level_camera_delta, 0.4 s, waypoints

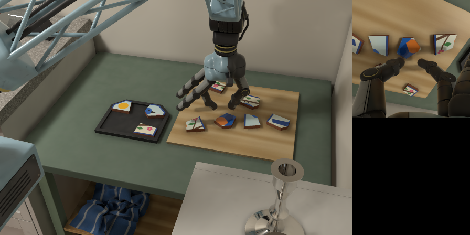R 114 742 966, 0 100 1, -100 0 1, 29, tips 0 -27 176, 30 124 158, 0 25 178, -30 124 157. Camera 1587, -2 63 77, 100 3 0

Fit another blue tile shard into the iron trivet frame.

R583516482499498499501t500500500i500501500m500501500r500501499
